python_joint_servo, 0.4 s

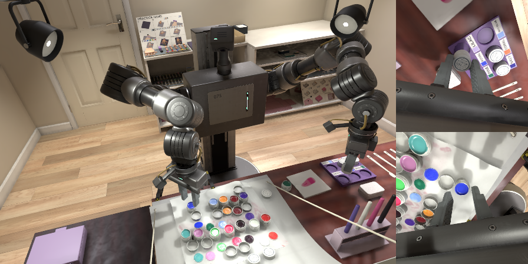R joints 134 28 -130 93 -73 37 18, 549 -298 53, 0 0 -100, -78 -62 0, 33. L joints 130 13 -130 76 -73 44 8, 598 211 72, 0 0 -100, -68 73 0, 30. Torso joints 402. Base. Camera 1029 -355 623, -81 17 -57, 26 96 -8
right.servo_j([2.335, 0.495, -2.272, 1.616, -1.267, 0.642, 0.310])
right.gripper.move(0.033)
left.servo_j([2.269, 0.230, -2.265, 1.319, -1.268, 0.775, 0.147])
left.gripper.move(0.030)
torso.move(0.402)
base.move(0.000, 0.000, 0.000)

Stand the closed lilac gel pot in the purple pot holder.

right.servo_j([2.293, 0.515, -2.260, 1.651, -1.240, 0.588, 0.345])
left.servo_j([2.207, 0.269, -2.228, 1.388, -1.230, 0.681, 0.213])
left.gripper.move(0.001)
